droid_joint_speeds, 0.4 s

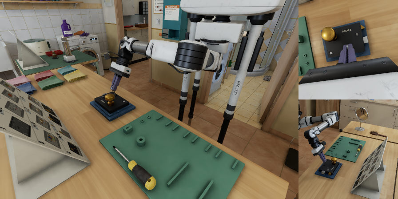R joints -7 107 86 120 104 91 -102, 591 -363 89, 50 -11 -86, -21 -98 1, 4. Torso joints 597. Base. Camera 1050 165 435, -70 -48 -52, -56 83 -1

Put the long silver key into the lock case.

[0.01, -0.02, 0.05, 0.02, 0.04, -0.02, -0.03, 1.00, 0.000, 0.000, 0.000, 0.000]
